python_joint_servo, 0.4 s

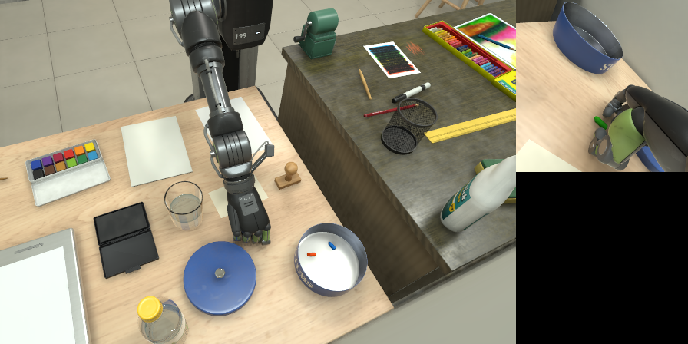R joints 120 13 5 59 -7 -25 -7, 680 -220 -2, 0 0 -100, 100 -1 0, 13, tips 18 31 97, 21 70 97, 6 50 70, -12 46 63, -26 44 58. Torso joints 452. Camera 941 -386 688, -49 29 -82, 41 91 8
arm.servo_j([2.100, 0.234, 0.079, 1.023, -0.130, -0.436, -0.120])
arm.gripper.move(0.013)
arm.move_thumb(0.018, 0.031, 0.097)
arm.move_index(0.021, 0.070, 0.097)
arm.move_middle(0.006, 0.050, 0.070)
arm.move_ring(-0.012, 0.046, 0.063)
arm.move_little(-0.026, 0.044, 0.058)
torso.move(0.452)

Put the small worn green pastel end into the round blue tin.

arm.servo_j([2.088, 0.236, 0.081, 1.016, -0.129, -0.434, -0.122])
arm.gripper.move(0.007)
arm.move_thumb(0.018, 0.035, 0.098)
arm.move_index(0.021, 0.066, 0.097)
arm.move_middle(0.006, 0.051, 0.071)
arm.move_ring(-0.012, 0.047, 0.064)
